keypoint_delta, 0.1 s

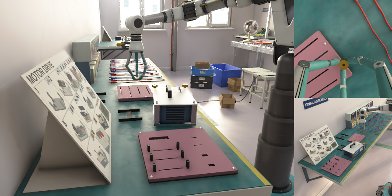R -60 304 1253, -1 100 0, 85 1 53, 19, tips 0 -15 198, 15 9 199, -13 8 199. Base. Camera 361, 0 32 95, 100 1 0

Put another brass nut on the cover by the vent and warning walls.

R506491459518499501484499496t500514495i479487491m520490492 B500500500
